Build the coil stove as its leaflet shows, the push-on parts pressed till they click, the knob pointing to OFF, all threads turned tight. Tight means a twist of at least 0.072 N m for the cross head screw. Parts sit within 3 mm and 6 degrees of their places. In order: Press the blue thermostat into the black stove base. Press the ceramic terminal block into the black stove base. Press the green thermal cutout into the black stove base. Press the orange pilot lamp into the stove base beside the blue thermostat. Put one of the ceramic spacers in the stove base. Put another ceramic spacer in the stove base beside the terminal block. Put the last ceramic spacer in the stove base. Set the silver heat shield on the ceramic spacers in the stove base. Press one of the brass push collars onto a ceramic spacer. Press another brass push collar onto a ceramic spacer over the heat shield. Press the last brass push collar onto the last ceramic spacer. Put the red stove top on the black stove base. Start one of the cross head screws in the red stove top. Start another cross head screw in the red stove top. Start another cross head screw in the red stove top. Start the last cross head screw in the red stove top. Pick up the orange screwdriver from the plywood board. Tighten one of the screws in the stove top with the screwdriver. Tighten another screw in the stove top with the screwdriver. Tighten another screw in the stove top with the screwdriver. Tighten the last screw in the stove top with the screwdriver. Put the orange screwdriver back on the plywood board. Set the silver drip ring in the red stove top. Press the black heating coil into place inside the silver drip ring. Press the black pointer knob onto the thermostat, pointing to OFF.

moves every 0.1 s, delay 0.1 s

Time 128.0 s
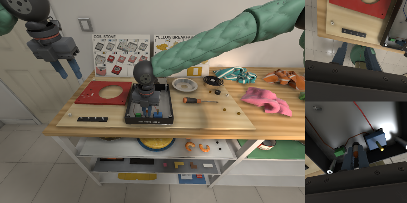C542 R494609347500600500598500481012e610504345 L428557346500599514600500498042e319539288

R501506498e497503503
R501501498
R501498498
R501497498
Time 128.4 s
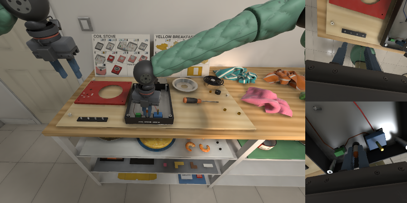C542 R494608346500600500598500482012e610503344 L428557345500599514600500498042e319539287

hold
hold
hold
hold
R501497498500500500510
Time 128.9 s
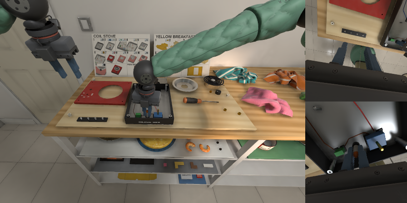C542 R494609346500600500598500482012e610503343 L428557345500599514600500498042e319539287

R501497498500500500508
hold
hold
R501499500
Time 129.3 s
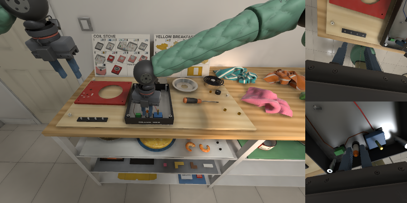C542 R494608346500600500598500482020e610503343 L428557345500599514600500498042e319539287

hold
hold
hold
R501491498 L496505499
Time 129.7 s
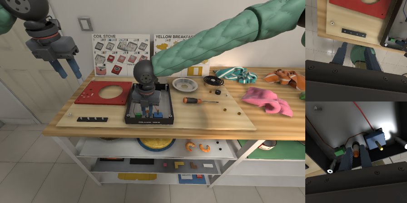C542 R494608346500600500598500482020e610503343 L428557345500599514600500498042e319539287

R502482499 L490512501499500500497
R504470499 L480523503497500500500
R510464498e515486487 L472532505496500500497
R526463498501499500500e530487479 L465540506496500500500
